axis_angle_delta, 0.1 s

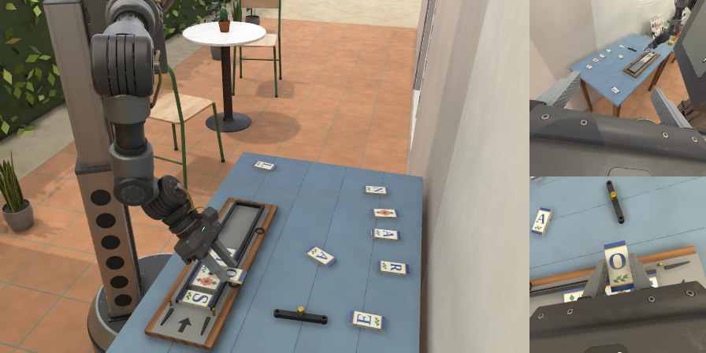R 198 -671 86, 55 -31 -78, -50 -87 0, 34. L 340 258 495, 16 -93 -33, -98 -11 -17, 110. Camera 102 -1443 798, 19 83 -53, 97 -23 0

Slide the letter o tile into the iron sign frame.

right position: -4.8 -3.6 -0.6; rotation: -0.76 -0.06 0.65 0.6; gripper: 2.0
left position: 0.0 0.0 0.0; rotation: -0.07 0.09 0.99 0.1
